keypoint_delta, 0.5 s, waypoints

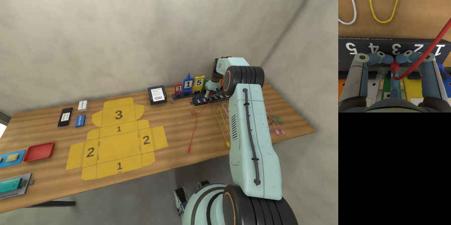R 291 696 639, -1 100 -4, -97 0 25, 7, tips 0 -11 130, 11 4 130, -9 6 128. Base. Camera 1509, 0 81 58, 100 0 0

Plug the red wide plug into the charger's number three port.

R500498500510500497490500503t500494500i505502500m495502501 B500500500
